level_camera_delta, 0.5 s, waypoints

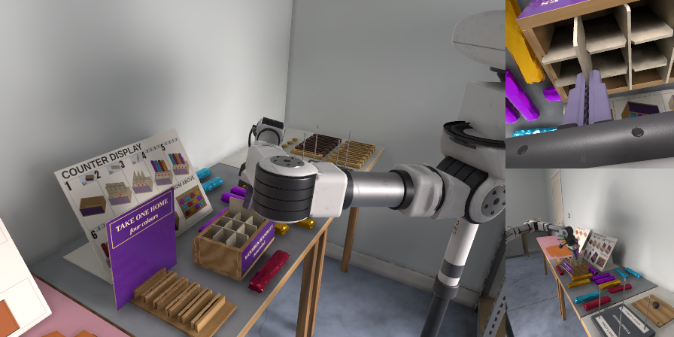R 3 499 889, -22 97 11, -44 0 -90, 2. Base. Camera 633, 1 40 91, 100 -3 0

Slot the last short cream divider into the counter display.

R500539500500500500498 B500500500
